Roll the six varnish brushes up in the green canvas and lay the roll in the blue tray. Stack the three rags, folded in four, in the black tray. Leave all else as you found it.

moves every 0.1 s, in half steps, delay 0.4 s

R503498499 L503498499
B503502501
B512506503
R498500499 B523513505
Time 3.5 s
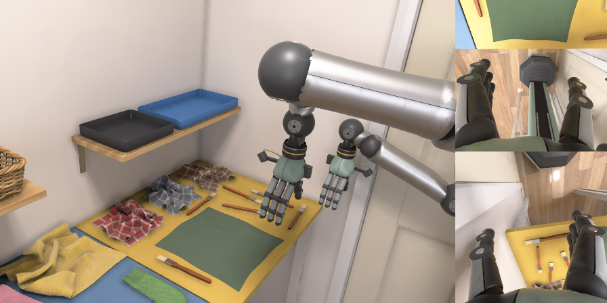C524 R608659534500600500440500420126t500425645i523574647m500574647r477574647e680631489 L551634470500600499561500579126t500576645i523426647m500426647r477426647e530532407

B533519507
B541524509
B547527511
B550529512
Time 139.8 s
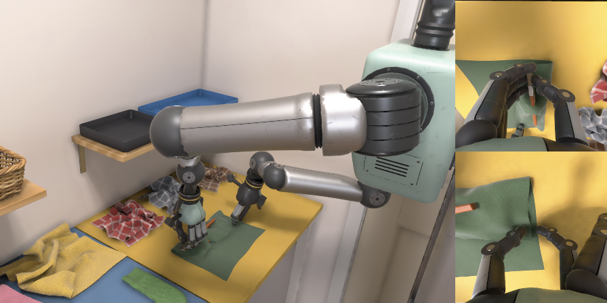C524 R526683524478597514555500584016t500483645i523603629m500516646r477603629e618630492 L487676479500600500420500560002t500508644i523499644m500489647r477491646e485566417

hold
L501498498
L498498495
L495498488
L491498482
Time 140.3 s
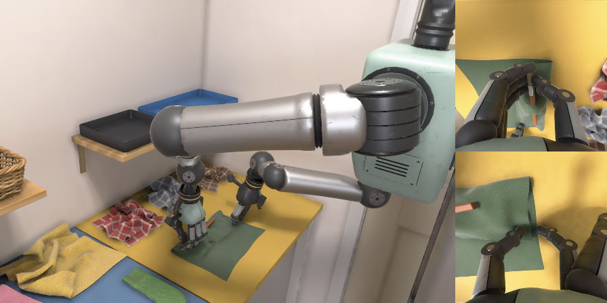C524 R526683524478597514555500584016t500482645i523603629m500516646r477603629e618630492 L487676480500600500420500560002t500508644i523499644m500489647r477491646e485565417

L488498480
L486498479
L489496478
L489496478
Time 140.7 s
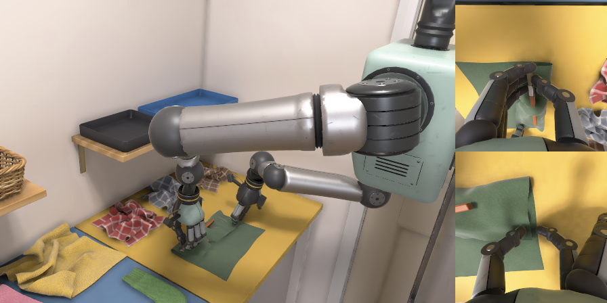C524 R526683524478597514555500584016t500482645i523603629m500516646r477603629e618630492 L486676477500600500420500560002t500508644i523499644m500489647r477491646e484565415

L487498477
L489498478
L489498478
L489498478
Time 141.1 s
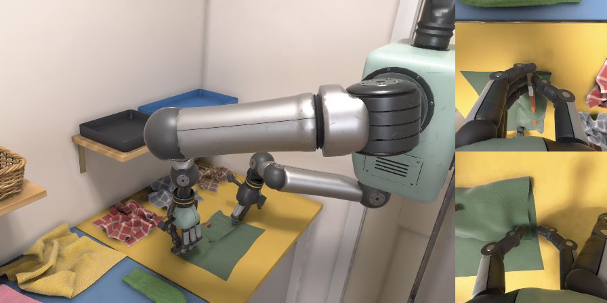C524 R526683524478597514555500584016t500482645i523603629m500516646r477603629e618630492 L483676473500600500420499560002t500508644i523499644m500489647r477491646e483565411

L487498477
L487498477
L489498478
L489496478
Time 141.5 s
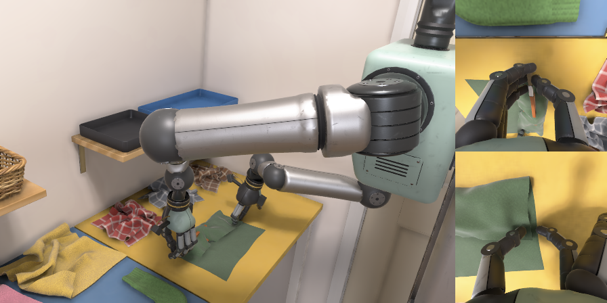C524 R526683524478597514555500584016t500482645i523603629m500516646r477603629e618630492 L480676468500600500420500560002t500508644i523499644m500489647r477491646e482564406

L488496480
L486498479
L490498481
L492498485
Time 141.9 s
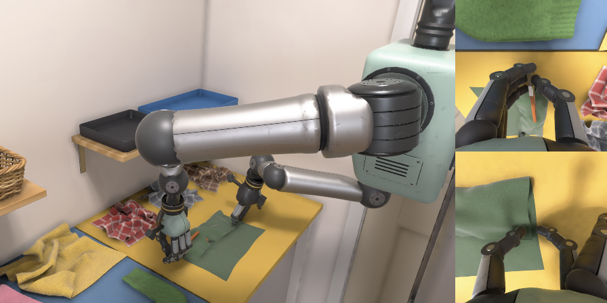C524 R526683524478597514555500584016t500482645i523603629m500516646r477603629e618630492 L477675463500600500420500560002t500508644i523499644m500489647r477491646e481563401

L496498491
L500498496
hold
hold
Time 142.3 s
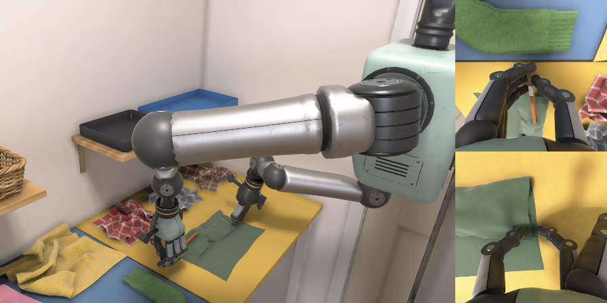C524 R526683524478597514555500584016t500482645i523603629m500516646r477603629e618630492 L474675459500600500420500560002t500508644i523499644m500489647r477491646e481562397

L502498501i500502500m500511496r500505498
hold
hold
hold
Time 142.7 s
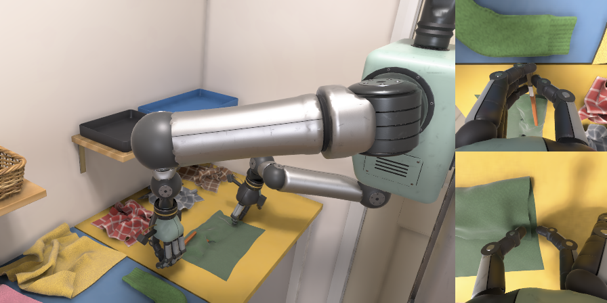C524 R526683524478597514555500584016t500482645i523603629m500516646r477603629e618630492 L474675458500600500420500560002t500508644i523500644m500489648r477491646e481562397

hold
hold
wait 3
Rt500497502
hold
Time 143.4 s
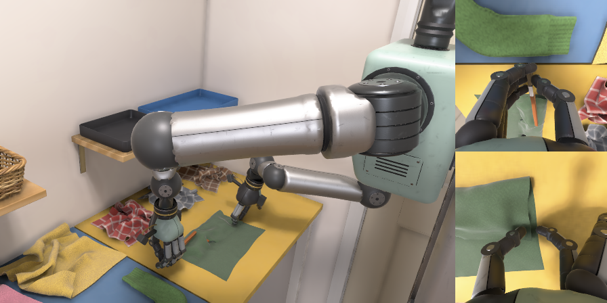C524 R526683524478597514555500584016t500482645i523603629m500516646r477603629e618630492 L474675458500600500420500560002t500508644i523500644m500489648r477491646e481562397

hold
hold
Rt500497501
hold
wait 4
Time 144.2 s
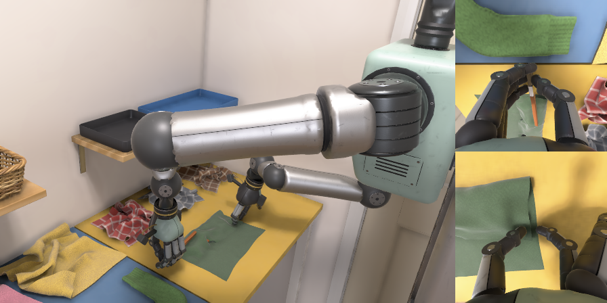C524 R526683524478597514555500584016t500483645i523603629m500516646r477603629e618630492 L474675458500600500420500560002t500508644i523500644m500489648r477491646e481562397

hold
hold
hold
hold
hold
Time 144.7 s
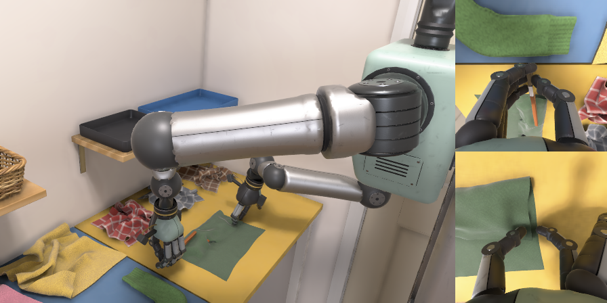C524 R526683524478597514555500584016t500483645i523603629m500516646r477603629e618630492 L474675458500600500420500560002t500508644i523500644m500489648r477491646e481562397

hold
Rt500496500
hold
hold
hold
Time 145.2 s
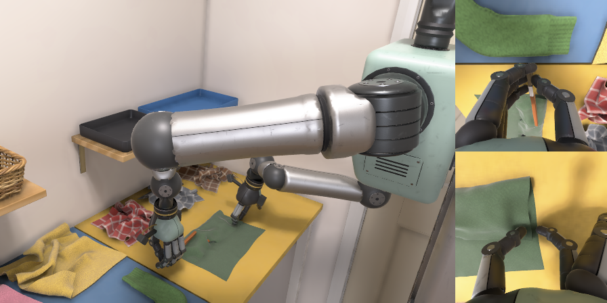C524 R526683524478597514555500584016t500483645i523603629m500516646r477603629e618630492 L474675458500600500420500560002t500508644i523500644m500489648r477491646e481562397

Rm500499500
R503502499t500503500i500498501m500493498r500498502
Rt500508498i500495504m500486495r500494505
Rt500511496i500494505m500483493
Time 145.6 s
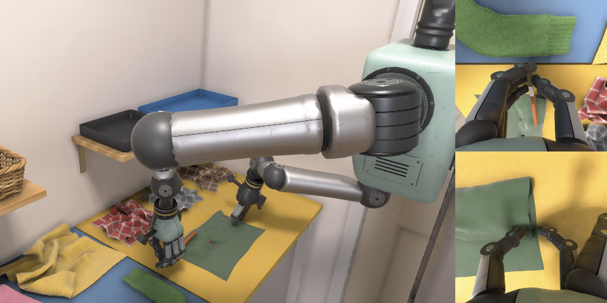C524 R526683524478597514555500584016t500482644i523603629m500516646r477603629e618630492 L474675458500600500420500560002t500508644i523500644m500489648r477491646e481562397

Rt500499501i500502498m500506502r500502499
hold
Rt500493503m500513505
Rt500493503m500506502
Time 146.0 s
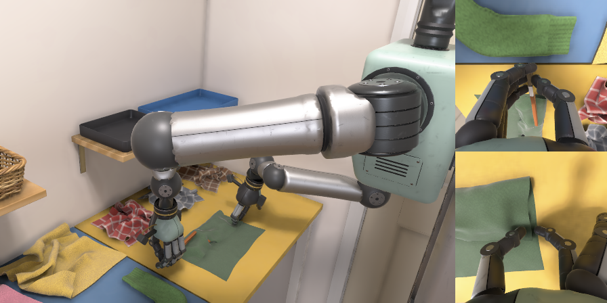C524 R526683524478597514555500584005t500485644i523600631m500507644r477600632e618630492 L474675458500600500420500560002t500508644i523500644m500489648r477491646e481562397

Rt500493503
Rm500503501
Rt500493502
Rt500493502
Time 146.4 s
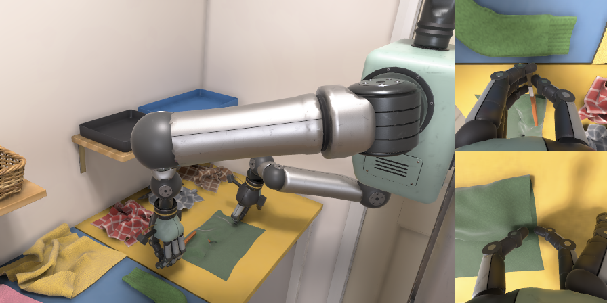C524 R526683524478597514555500584009t500486644i523601630m500513646r477602630e618630493 L474675458500600500420500560002t500508644i523500644m500489648r477491646e481562397

Rt500493502m500502500
Rt500493502
Rm500502500
Rm500499500
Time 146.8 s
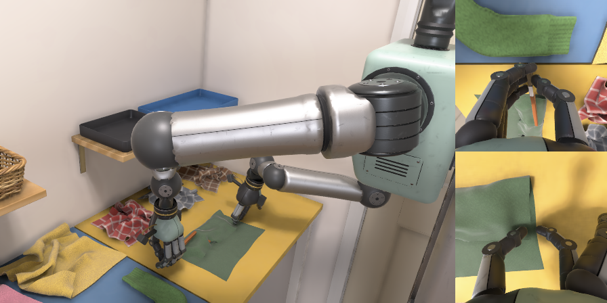C524 R526683524478597514555500584014t500484645i523602629m500516647r477602629e618630493 L474675458500600500420500560002t500508644i523500644m500489648r477491646e481562397

Rm500499500
hold
Rt500490502m500503500
R502498496t500487502m500505500 L501496498
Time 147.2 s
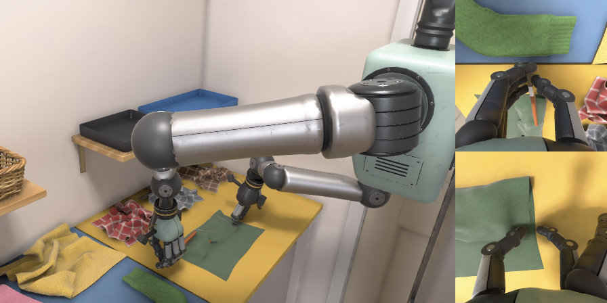C524 R526683524478597514555500584017t500483645i523602629m500517647r477602629e618630493 L474675458500600500420500560002t500508644i523500644m500489648r477491646e481562397

R503492495t500487501m500504500 L501494498
R502484492502500501500t500490501 L499492497
R499478484503500504500t500500499 L499490497
R493478471504500509500t500505499 L498488495e497488501
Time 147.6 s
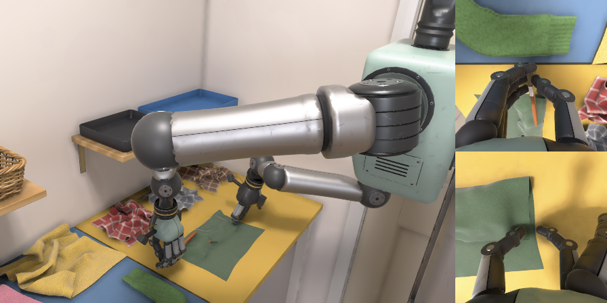C524 R526683524478597514555500584019t500481645i523602629m500518647r477602629e618630493 L474675458500600500420500560002t500508644i523500644m500489648r477491646e481562397

R486482459508500511500t500507499 L498486492
R479488446509500514500 L496484491
R475490444510500515500 L495484488
R476492442510500515500 L491484486
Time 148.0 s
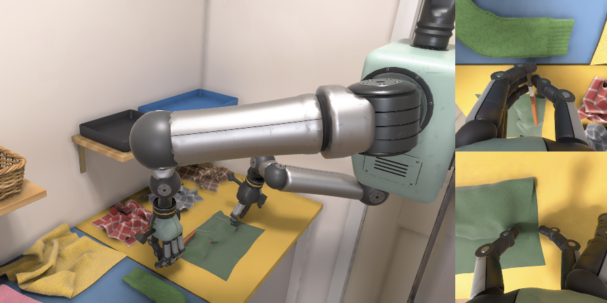C524 R526679521477596516555500584032t500471646i523602629m500521647r477602629e620630497 L473674458500600500420500560002t500508644i523500644m500489648r477491646e480560396

R478496448509500514500 L490484485
R481502458506500510500e500500470 L490486485
R485508474503500506500 L492488485
R489514487 L492490485
